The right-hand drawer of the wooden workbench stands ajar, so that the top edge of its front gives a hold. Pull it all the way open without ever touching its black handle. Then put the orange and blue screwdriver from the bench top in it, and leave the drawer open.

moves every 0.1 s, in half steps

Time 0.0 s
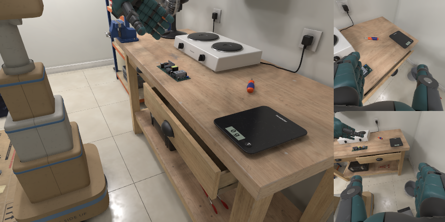C533 R395525342576557531532508406156t500404681i543593684m514593684r486593684l457593684e300515387 L485543456569563463465485408156t500597680i543407683m514407683r486407683l457407683e459480558

R496496502 L497494504
L498500501497504499500
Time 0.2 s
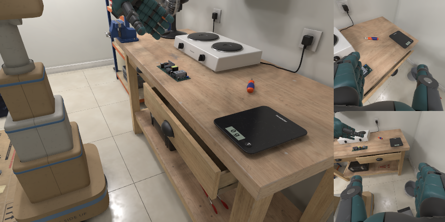C533 R395525342576557531532508406156t500404681i543593684m514593684r486593684l457593684e300515387 L485543456569563463465485408156t500597680i543407683m514407683r486407683l457407683e459480558

L499508498495508498500
L503520496490516498500
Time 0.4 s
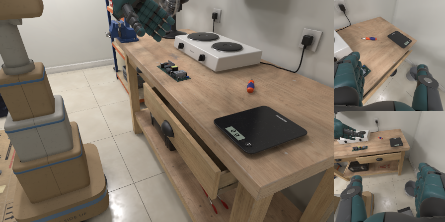C533 R395525341576557531532508406156t500404681i543593684m514593684r486593684l457593684e300515387 L485544455568562460462483409156t500597680i543407683m514407683r486407683l457407683e458480559

L503530492486526498500
L503534489483530498500
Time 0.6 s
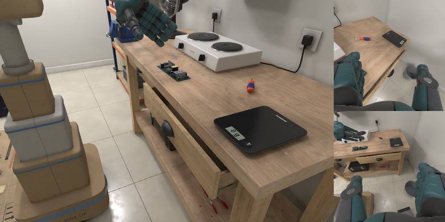C533 R395525342576557531532508406156t500404681i543593684m514593684r486593684l457593684e300515387 L486548454564559451454479414156t500597680i543407683m514407683r486407683l457407683e456478562

L503534489483532498500
L504532491484534499500
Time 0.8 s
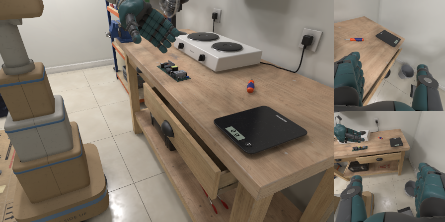C533 R395525342576557531532508406156t500404681i543593684m514593684r486593684l457593684e300515387 L486553451557554438442473423156t500597680i543407683m514407683r486407683l457407683e453479566

L505528493485534501500
L505522493487534502500
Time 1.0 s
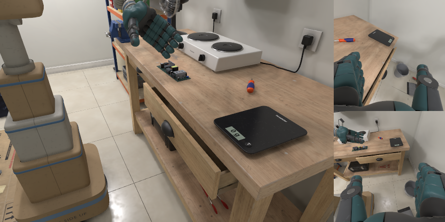C533 R395525342576557531532508406156t500404681i543593684m514593684r486593684l457593684e300514387 L487556450548550428433469433156t500597680i543407683m514407683r486407683l457407683e451480568

L507516492490536503500
L508512494493532504500
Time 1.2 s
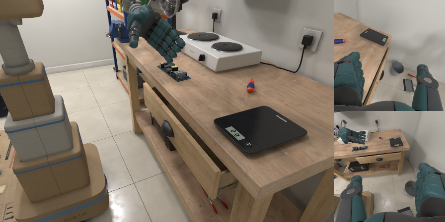C533 R395525342576557531532508406156t500404681i543593684m514593684r486593684l457593684e300514387 L488558449540548422426467441156t500597680i543407683m514407683r486407683l457407683e451480569

L505508493497528504500
L502500490499524503500
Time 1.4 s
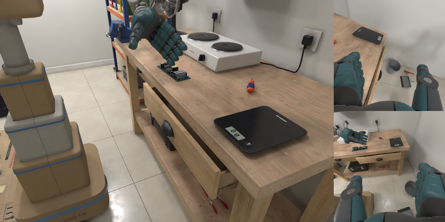C533 R395525342576557531532508406156t500404681i543593684m514593684r486593684l457593684e300514387 L489560447529547417420465452156t500597680i543407683m514407683r486407683l457407683e451481568

L500494491499518503500
L501498497504512503500
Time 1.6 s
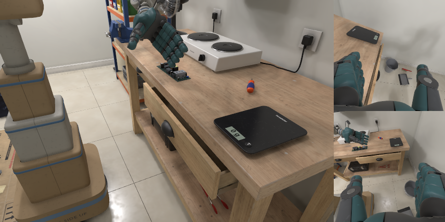C533 R395525342576557531532508406156t500404681i543593684m514593684r486593684l457593684e300515387 L489560445524548415418464457156t500597680i543407683m514407683r486407683l457407683e452482567

L504500503
L503498505502504499500
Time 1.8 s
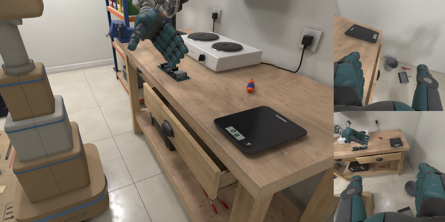C533 R395525341576557531532508406156t500404681i543593684m514593684r486593684l457593684e300515387 L489561445522549416417464457156t500597680i543407683m514407683r486407683l457407683e452482567

hold
hold
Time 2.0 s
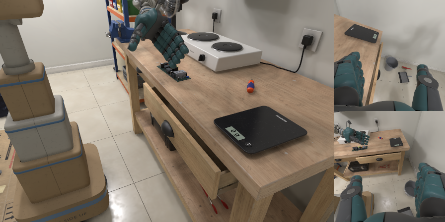C533 R395525342576557531532508406156t500404681i543593684m514593684r486593684l457593684e300515387 L489561445522549416416465458156t500597680i543407683m514407683r486407683l457407683e452482566

hold
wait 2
L498494501502502499500
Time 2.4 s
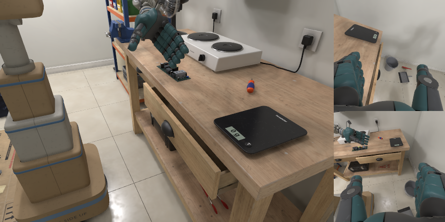C533 R395525342576557531532508406156t500404681i543593684m514593684r486593684l457593684e300515387 L489561445522549416417465458156t500597680i543407683m514407683r486407683l457407683e452482566

L500494496504506500500
L500496487507510501500
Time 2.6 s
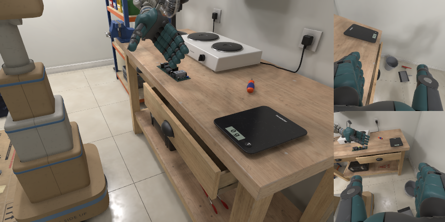C533 R395525342576557531532508406156t500404681i543593684m514593684r486593684l457593684e300515387 L489561444520551416416465459156t500597680i543407683m514407683r486407683l457407683e453482566

L495496478512512501500
L491496473516512501500
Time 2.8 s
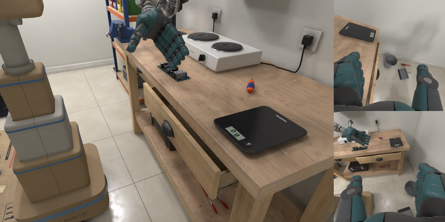C533 R395525342576557531532508406156t500404681i543593684m514593684r486593684l457593684e300515387 L489561441515554417414466462156t500597680i543407683m514407683r486407683l457407683e454483564

L488496472521510501500
L479496473524510499500
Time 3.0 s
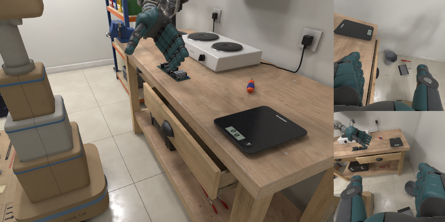C533 R395525341576557531532508406156t500404681i543593684m514593684r486593684l457593684e300515387 L488562438511560421412468464156t500597680i543407683m514407683r486407683l457407683e456484561

L473492473528508497500
L469490482529506496500
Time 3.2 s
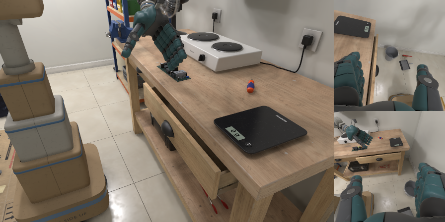C533 R395525342576557531532508406156t500404681i543593684m514593684r486593684l457593684e300515387 L485562435509567427411473464156t500597680i543407683m514407683r486407683l457407683e458485558

L464488491530504493500
L461490502530502493500
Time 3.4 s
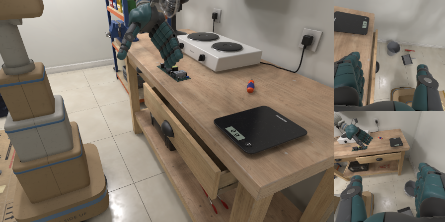C533 R395525341576557531532508406156t500404681i543593684m514593684r486593684l457593684e300515387 L482561434510575435410479462156t500597680i543407683m514407683r486407683l457407683e459486555

L459490508530502493500
L458490515531502495500
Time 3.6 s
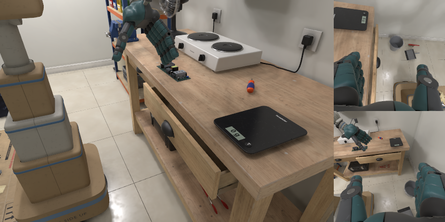C533 R395525342576557531532508406156t500404681i543593684m514593684r486593684l457593684e300515387 L478561434512582444409486461156t500597680i543407683m514407683r486407683l457407683e460488552

L457492517533500494500
L456492520532500492500
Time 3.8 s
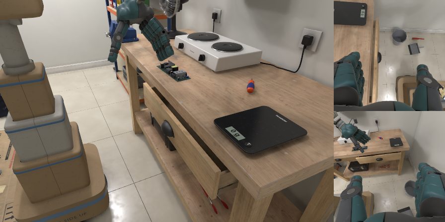C533 R395525342576557531532508406156t500404681i543593684m514593684r486593684l457593684e300515387 L475560436513586451409491460156t500597680i543407683m514407683r486407683l457407683e460493549

L455492521530500493500
L454492524530498493500
